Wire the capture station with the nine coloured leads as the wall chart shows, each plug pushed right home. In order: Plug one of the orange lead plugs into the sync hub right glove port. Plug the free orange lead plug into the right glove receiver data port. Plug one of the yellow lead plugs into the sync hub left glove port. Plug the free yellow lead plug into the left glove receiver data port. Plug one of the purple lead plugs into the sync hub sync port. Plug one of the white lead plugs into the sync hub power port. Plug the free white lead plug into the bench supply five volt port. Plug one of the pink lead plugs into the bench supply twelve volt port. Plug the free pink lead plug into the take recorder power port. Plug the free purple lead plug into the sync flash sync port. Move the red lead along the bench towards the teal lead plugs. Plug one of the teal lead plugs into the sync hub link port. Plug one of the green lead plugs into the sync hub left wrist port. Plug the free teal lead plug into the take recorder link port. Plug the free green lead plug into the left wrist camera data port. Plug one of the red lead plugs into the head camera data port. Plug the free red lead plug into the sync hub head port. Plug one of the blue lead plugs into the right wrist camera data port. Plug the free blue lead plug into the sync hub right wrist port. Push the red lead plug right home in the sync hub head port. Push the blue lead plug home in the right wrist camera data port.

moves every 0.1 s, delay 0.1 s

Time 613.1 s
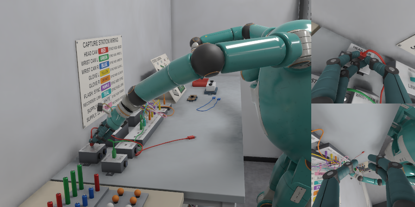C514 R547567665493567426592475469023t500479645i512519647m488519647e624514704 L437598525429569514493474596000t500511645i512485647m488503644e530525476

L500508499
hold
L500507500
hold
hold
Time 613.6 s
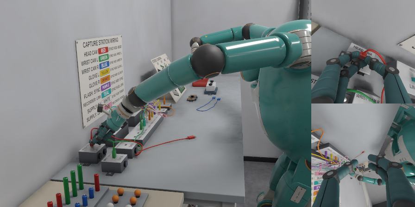C514 R547567665493567426592475469023t500479645i512519647m488519647e624514704 L437599525429569514493474596000t500511644i512485647m488503644e530525476

L500506500t500486494i500515495m500506497
L500507500
hold
L500508500
hold
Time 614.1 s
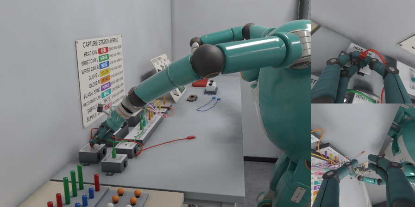C514 R547567665493567426592475469023t500479645i512519647m488519647e624514704 L436599525429569514493474596000t500511644i512485647m488504644e530526477

hold
L501509499t500483492i500517494m500508495
Lt500478488i500521491m500512492
L500510499i500522491
L500511499t500478488
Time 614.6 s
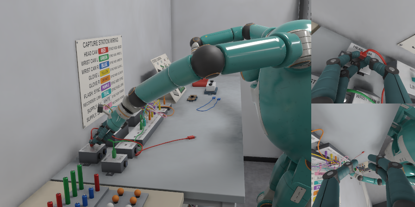C514 R547567665493567426592475469023t500479645i512519647m488519647e624514704 L437599525429569514493474596000t500510644i512485647m488505643e530526476

hold
hold
L500512499t500478488m500512494
hold
L501513499
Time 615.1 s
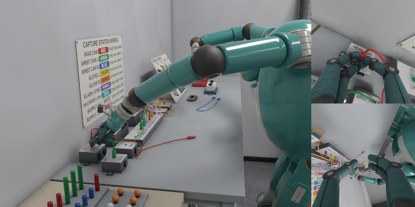C514 R547567665493567426592475469023t500479645i512519647m488519647e624514704 L436599525428569514494474596000t500510644i512485647m488506643e530526477

L501514499e499502504
hold
hold
Li500518492m500512493
hold
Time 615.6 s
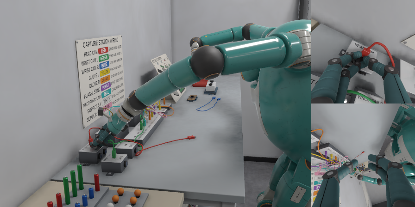C514 R547567665493567426592475469023t500479645i512519647m488519647e624514704 L437602525429569514493474596000t500508643i512489646m488506643e530526477

Lm500511493
L500502500t500487493i500512495m500503497
L502500499t500501499i500500499m500487501
L503499499t500512502i500492501m500478503
L502498499t500513502i500490501m500477503
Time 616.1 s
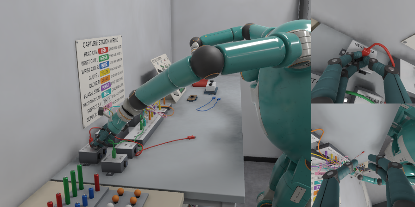C514 R547567665493567426592475469023t500479645i512519647m488519647e624514704 L438601524429570514493474596001t500511643i512488645m488498643e530526476

L501498499i500491501m500481503
L501499499m500485503
L500499499m500487503
L500499500m500489502
L500500500m500491502
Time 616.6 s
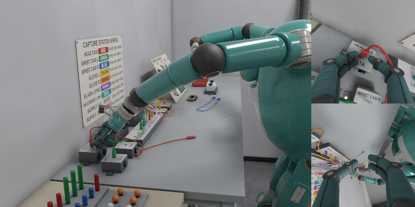C514 R547567665493567426592475469023t500479645i512519647m488519647e624514704 L438599525430570514493474596025t500521645i512479646m488478646e531525476

Li500501500
hold
hold
L500499499500500497500
L500497499499499494500m500496502
L500494499499499491500m500498501
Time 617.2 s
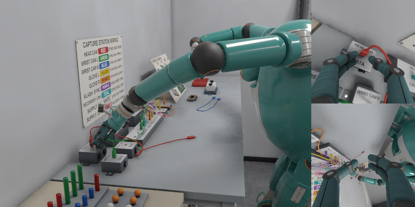C514 R547567665493567426592475469023t500479645i512519647m488519647e624514704 L438599524433573513491475596027t500521645i512480646m488475647e530523477

L500492500499499490500m500501500
L500494501500499494500m500502500
Lm500503500
L500500500m500504499
Lm500504499
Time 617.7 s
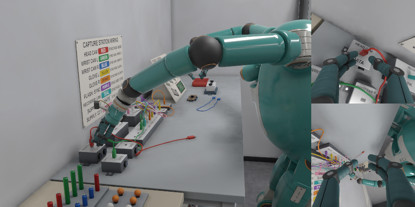C514 R547567665493567426592475469023t500479645i512519647m488519647e624514704 L438596524439579512488476596025t500521645i512480646m488478647e529520479

hold
L500500500499500499500t500497500i500503500m500505499
L499498500499499494500t500496500i500504500m500506499
L498496500499498490500t500496500i500504500m500505500
L498496501499498488500t500498500i500501500m500501500
L499497501499498487500t500494498i500504499m500504499
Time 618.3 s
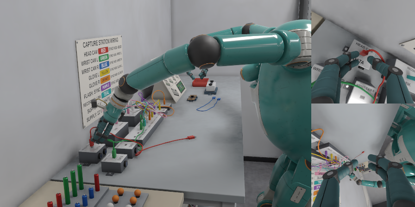C514 R547567665493567426592475469023t500479645i512519647m488519647e624514704 L438595524450586510482478596016t500517645i512484646m488484646e527519483

L498496501499498487500t500498500i500502500m500502500
L497496501498498488500t500493497i500506498m500506498
L497498502499498490500t500501502i500500501m500500501
L496498502499499493500t500494498i500505498m500505498
L495500502t500503502i500498501m500498501
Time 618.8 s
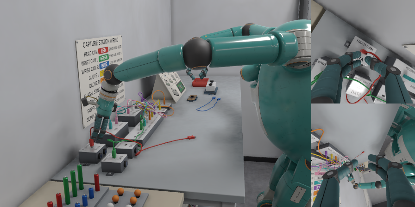C514 R547567665493567426592475469023t500479645i512519647m488519647e624514704 L437594525467594509476483595008t500513644i512487646m488487646e524523496

L494500503
L494501501500500500500
L496501501
L498501501t500502500
hold
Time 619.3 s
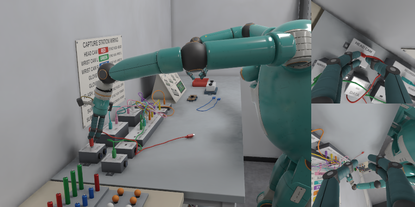C514 R547567665493567426592475469023t500479645i512519647m488519647e624514704 L435594526469595508476484596011t500514645i512486646m488486646e524525501

hold
hold
Lt500497500i500503500m500504500
L499500501t500496500i500504500
Lt500496500i500504500m500505500
Lt500496500i500504500m500505500
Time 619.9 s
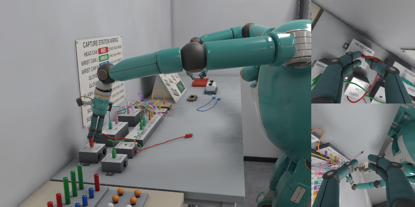C514 R547567665493567426592475469023t500479645i512519647m488519647e624514704 L434594526469595508475484596005t500512645i512489646m488490647e524525502

Lt500496500i500504500m500505500
Lt500496500i500504500m500505500
Lt500496500i500505500m500505500
Lt500495500i500499500m500505500
L500501500t500499500i500501500m500501500
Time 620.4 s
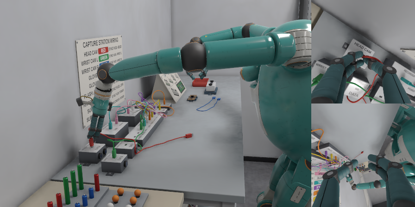C514 R547567665493567426592475469023t500479645i512519647m488519647e624514704 L434594526468595508476483596000t500507646i512491647m488497647e524525502

L500502500t500494497i500506498m500504498
L500503500t500491495i500510496m500507496
L500504500t500486493i500513495m500510495
hold
hold
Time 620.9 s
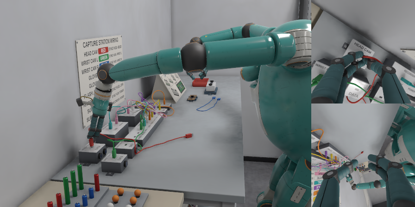C514 R547567665493567426592475469023t500479645i512519647m488519647e624514704 L434594526468594508476483596000t500506645i512493647m488500645e524525502

L501503499
L502503498
L502503498
L502504498
hold
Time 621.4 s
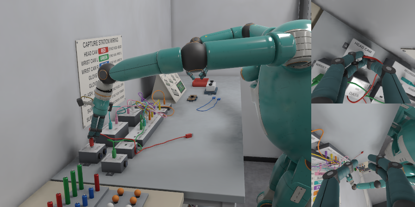C514 R547567665493567426592475469023t500479645i512519647m488519647e624514704 L435594526468594508476483596000t500506645i512493647m488500645e524525501

L501504499
hold
hold
L501504499t500485492i500513494m500509495
L502504498t500480489i500517492m500513493
L502505498
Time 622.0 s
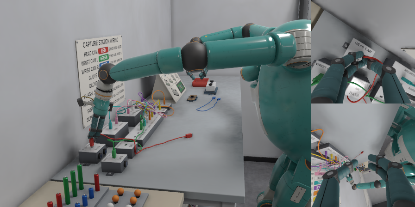C514 R547567665493567426592475469023t500479645i512519647m488519647e624514704 L435594525468594508476483595000t500506645i512493647m488500645e524525500

L501506498i500518492
L501507499
L501508499
hold
hold
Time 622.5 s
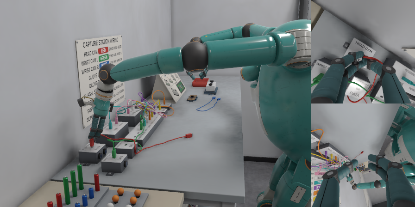C514 R547567665493567426592475469023t500479645i512519647m488519647e624514704 L435594525468594508476483595000t500506645i512494647m488501645e524525499

L501508499
L501509499
L501510499
L502511499
L502512499
hold
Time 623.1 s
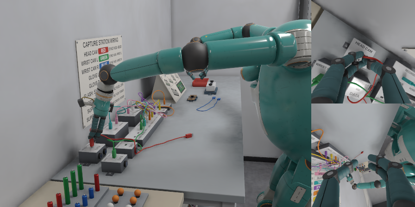C514 R547567665493567426592475469023t500479645i512519647m488519647e624514704 L435595525467594509476483595000t500506645i512494646m488501645e524525499

L502512499
hold
hold
L502512499
L502513499
L502514499
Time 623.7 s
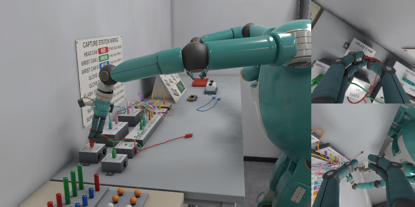C514 R547567665493567426592475469023t500479645i512519647m488519647e624514704 L435595525467594509476483595000t500506645i512494646m488501645e524525499

L503515499
L503516499
L502513499
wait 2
L501511499t500483490i500515493m500510494
L501508499t500494496i500505497m500499498
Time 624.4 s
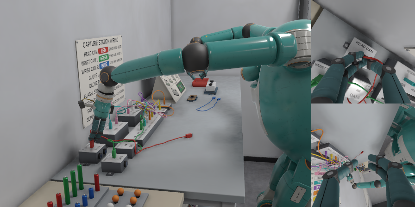C514 R547567665493567426592475469023t500479645i512519647m488519647e624514704 L435596525467594508476483595000t500506645i512494646m488501645e524526499

L501505499t500507500i500494500m500488501
L501502499t500511501i500490501m500484502
L500499499t500512502i500489501
L500496500t500510502i500489502
L500497501t500507501i500494501
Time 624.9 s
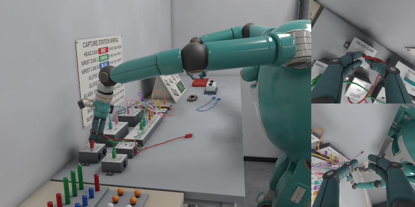C514 R547567665493567426592475469023t500479645i512519647m488519647e624514704 L435596525468595508475484596013t500516645i512486646m488486646e524525499

L500498500i500499500
L503499499500500502500i500501500
L507499497500501505500t500501500i500502500
L510498496501503507500t500499500
L512497496501504509500t500498500
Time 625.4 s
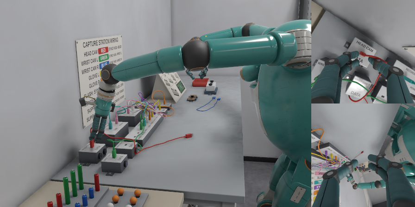C514 R547567665493567426592475469023t500479645i512519647m488519647e625514704 L437594524463593508478482596020t500521646i512483647m488484647e526521490

L512496496501504512500t500497500e509482467
L512495496502505513500t500497500e511483469
L512496496502506513500
L511494496502505514500
L510498497502504511500
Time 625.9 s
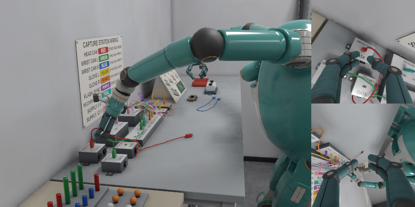C514 R547567665493567426592475469023t500479645i512519647m488519647e624514704 L443590522443581514492477597016t500517646i512484647m488484647e532513473

L507498498501504508500
L503499499500502505500
hold
L500501500
hold
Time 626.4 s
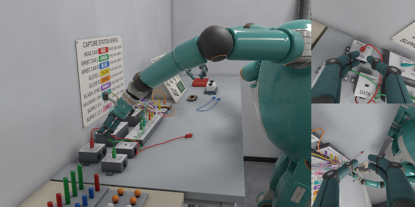C514 R547567665493567426592475469023t500479645i512519647m488519647e624514704 L445588522435574517498476597016t500517646i512484647m488484647e534513469

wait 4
L500501500
hold
L500501500
hold
L504500502500500498500i500499500m500499500
L510499506500498495500
L519497511501495490500
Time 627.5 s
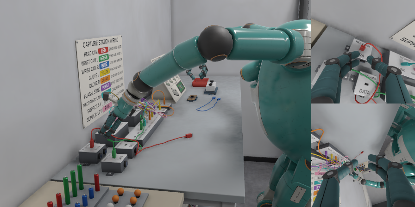C514 R547567665493567426592475469023t500479645i512519647m488519647e624514704 L447589523438576516496476597016t500517646i512484647m488484647e534512470

L530494518501493484500
L539493524501491479500
L544492527501490477500e494486517
L546493528501489475500
L546494528501488474500
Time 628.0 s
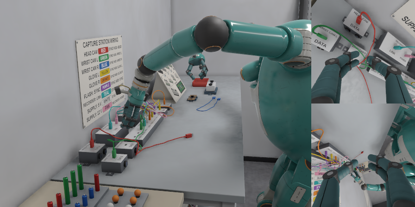C514 R547567665493567426592475469023t500479645i512519647m488519647e624514704 L468585537468594512470478593017t500517646i512483647m488483647e532506476

L545496528502489474500
L543500527502489475500
L541506525502488475500
L540511524502488474500
L540513524502489474500
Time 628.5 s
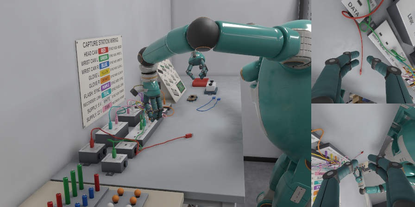C514 R547567665493567426592475469023t500479645i512519647m488519647e624514704 L493587553512598516443493582017t500517646i512483647m488483647e527509486

L540513524502489475500
L539514524502489475500
L539515523502489474500e496523515
L537516522502489476500e497525513
L531517519501490479500
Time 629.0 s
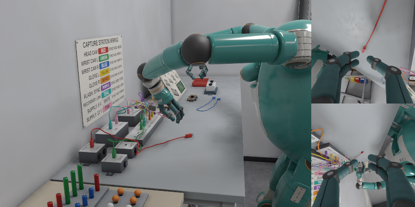C514 R547567665493567426592475469023t500479645i512519647m488519647e624514704 L516595569553579530429522567017t500517646i512483647m488483647e525521494

L523520513501492482500
L513522508502494487500
L506520504501496492500
L502514501500498496500
L500508500500500498500
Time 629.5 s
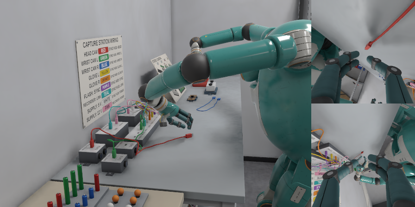C514 R547567665493567426592475469023t500479645i512519647m488519647e624514704 L522604572564568536429534562017t500517646i512483647m488483647e525534497

L500504499
hold
L500500500
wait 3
L499499500
hold
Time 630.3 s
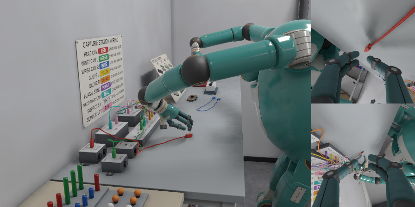C514 R547567665493567426592475469023t500479645i512519647m488519647e624514704 L521605572565567536430534562017t500517646i512483647m488483647e525535498

hold
hold
L501505502500499500500
L501510503
L501514504501499500500
L501516505
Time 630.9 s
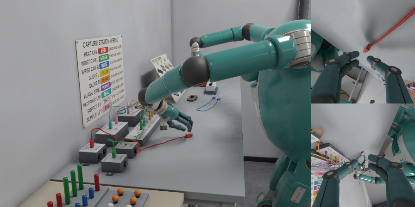C514 R547567665493567426592475469023t500479645i512519647m488519647e624514704 L522608573564567537429534562017t500517646i512483647m488483647e525537499

L500515503
L501512501
L501509500
L501507499t500502500
L502507498499500499500
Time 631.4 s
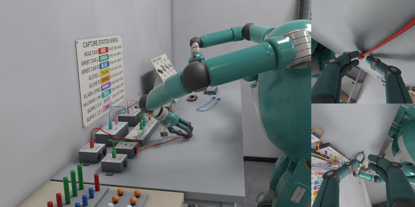C514 R547567665493567426592475469023t500479645i512519647m488519647e624514704 L522613575564567538428533562014t500514644i512483647m488483647e526541501

Lt500505501
Lt500505502
Lt500506503
L502505497t500502503i500504500m500504500
L502504495t500500502i500505500m500505500
L502503494t500498502i500505500m500505500
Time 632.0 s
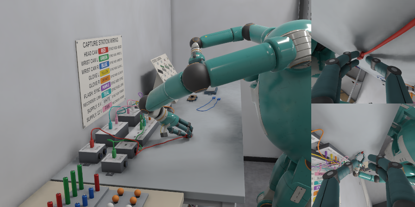C514 R547567665493567426592475469023t500479645i512519647m488519647e624514704 L522613574564566539429533562010t500513644i512486647m488486647e526541501

Lt500497501i500505500m500505500
Lt500496501i500505500m500506500
L500501499t500498500i500501499m500502499
L500497499t500496498i500504498m500505498
L500489499t500495497i500505498m500506497
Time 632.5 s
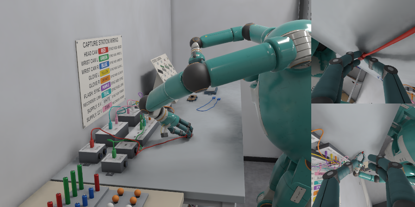C514 R547567665493567426592475469023t500479645i512519647m488519647e624514704 L522613573565566538429534561006t500511646i512488647m488487647e526540500

L499480501500501501500t500494497i500507498m500506498
L498473504500505501500t500494497i500508497
L496468506500508500500t500493497m500503499
L494465509500510500500t500492497i500509496m500503499
L494466510499511500500
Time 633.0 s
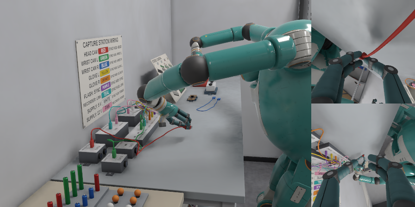C514 R547567665493567426592475469023t500479645i512519647m488519647e624514704 L520597576567567531435533569001t500509645i512489647m488492645e524532504

L496474508499509499500t500493497
L498484505500506499500
L499493502500503500500
hold
hold
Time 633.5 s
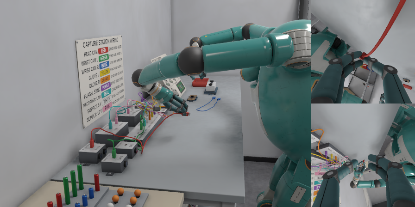C514 R547567665493567426592475469023t500479645i512519647m488519647e624514704 L519589578571567524443534574001t500509645i512489647m488493645e523529510

hold
L500500500
L499497501501502501500t500490495i500512495m500504498
L496493502502504503500t500489495i500513495
L493485503504507506500
L489475505507511511500m500503499e499477505
